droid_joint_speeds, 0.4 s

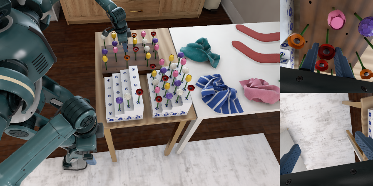R joints -7 98 26 125 -72 100 -141, 314 -363 318, 0 0 -100, 0 100 0, 110. L joints 89 55 -99 110 -101 76 -122, 460 237 154, 15 0 -99, -1 100 -1, 31. Torso joints 401. Base. Camera 418 -599 945, 9 55 -83, 99 -11 3

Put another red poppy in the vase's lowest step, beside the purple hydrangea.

[0.00, 0.00, 0.00, 0.00, 0.00, 0.00, 0.00, 0.00, 0.16, 0.02, 0.12, 0.07, 0.17, 0.20, 0.01, 0.79, 0.000, 0.000, 0.000, 0.000]
